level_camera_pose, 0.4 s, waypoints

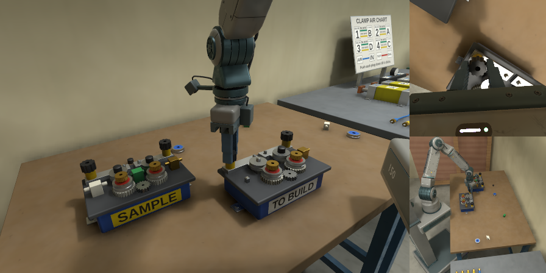R 45 254 451, 0 100 0, 38 0 92, 29. Base. Camera 359, -2 42 91, 100 5 0
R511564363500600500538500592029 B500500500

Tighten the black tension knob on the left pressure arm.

R511564363500600500543500590000
